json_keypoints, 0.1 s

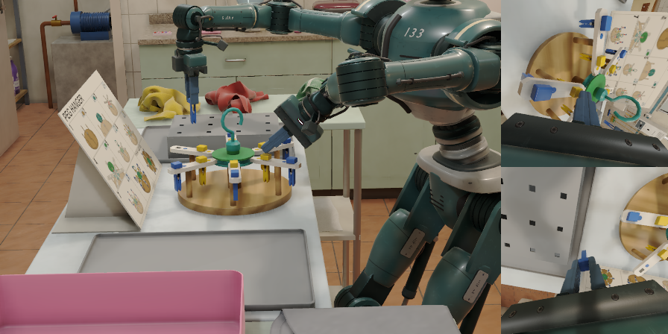R 488 -407 180, 0 -2 -100, -9 100 -2, 17. L 405 -85 131, 63 -43 -65, 53 -37 76, 0. Base. Camera 1038 1613 697, -31 -89 -32, -94 34 -3
{"right": {"points": [488.5, -404.8, 299.9, 489.6, -425.1, 180.3, 486.4, -388.5, 179.7]}, "left": {"points": [329.2, -34.1, 208.2, 410.2, -89.2, 138.1, 399.5, -81.8, 122.9]}, "base": [0.0, 0.0, 0.000]}

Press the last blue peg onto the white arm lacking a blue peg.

{"right": {"points": [518.0, -348.7, 305.9, 515.9, -360.5, 186.1, 520.7, -341.1, 185.8]}, "left": {"points": [329.3, -34.0, 208.0, 410.3, -89.1, 137.9, 399.6, -81.6, 122.5]}, "base": [0.1, 0.2, 0.000]}
